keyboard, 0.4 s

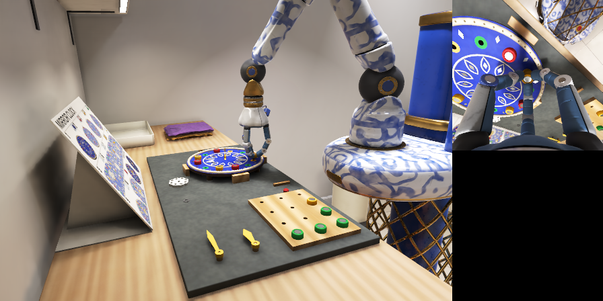R 76 289 901, -1 100 0, 45 0 -89, 13, tips 0 -15 145, 13 8 145, -12 8 145. Base. Camera 1176, -1 29 96, 100 4 0

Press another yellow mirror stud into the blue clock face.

> f14 z28
